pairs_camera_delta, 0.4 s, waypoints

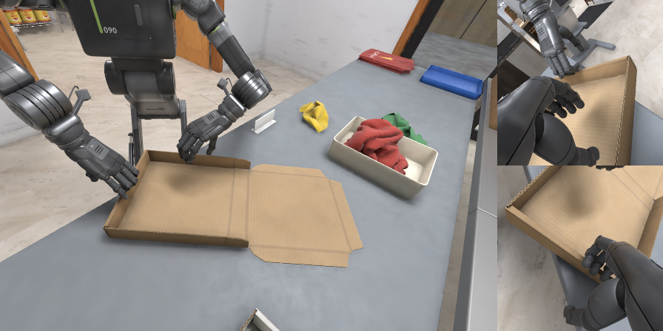R -358 38 579, -41 65 65, 91 30 27, 50, tips 15 20 124, 23 85 105, 5 85 111, -14 81 105, -30 108 100. L -145 -37 648, -28 76 59, 80 -15 58, 57, tips 15 -10 124, 21 -83 125, 4 -83 125, -13 -83 122, -28 -85 109. Base. Camera 526, 11 -71 -69

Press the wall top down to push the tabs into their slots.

R: position x=-2 y=+10 z=+11 rotation rx=-0.1 ry=-0.2 rz=+0.1 grip=+1 thumb thumb_x=+0 thumb_y=+0 thumb_z=+0 index index_x=+0 index_y=+0 index_z=+0 middle middle_x=+0 middle_y=+0 middle_z=+0 little little_x=+0 little_y=+0 little_z=+1 | L: position x=+5 y=+0 z=+0 rotation rx=+0.1 ry=-0.7 rz=-0.7 grip=+1 thumb thumb_x=+0 thumb_y=+0 thumb_z=+0 index index_x=+0 index_y=+0 index_z=+0 middle middle_x=+0 middle_y=+0 middle_z=+0 ring ring_x=+0 ring_y=+0 ring_z=+0 little little_x=+0 little_y=+1 little_z=+0 | base forward=+0 left=+0 turn_left=+0.0
